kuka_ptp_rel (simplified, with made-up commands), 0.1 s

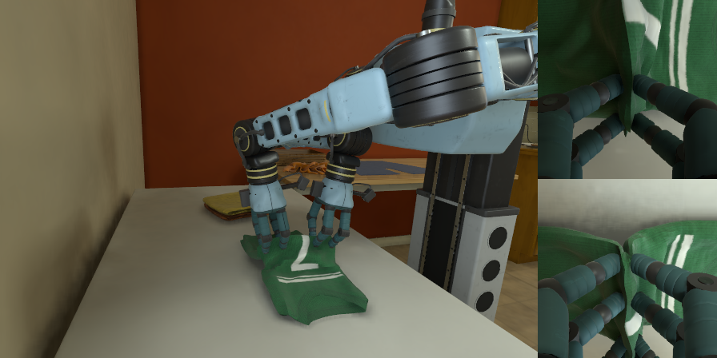R joints 62 10 -94 112 51 -95 14, 314 43 66, 18 -1 -98, 5 100 0, 3, tips 19 -11 129, 19 8 128, -19 10 129, -19 -9 129. L joints 81 20 -102 87 92 -79 -25, 425 41 67, -18 1 -98, 3 100 0, 1, tips 18 9 129, 19 -8 129, -19 -8 129, -19 9 129. Torso joints 706. Base. Camera 611 589 325, -29 -93 -21, -96 29 4

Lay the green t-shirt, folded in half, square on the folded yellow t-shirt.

R: PTP_REL {A1 0.41, A2 -1.02, A3 0.71, A4 -0.47, A5 0.70, A6 -0.77, A7 0.08}
R: GRIP(0.0)
L: PTP_REL {A1 0.59, A2 1.13, A3 0.38, A4 1.08, A5 0.33, A6 -0.61, A7 -0.10}
L: GRIP(0.0)
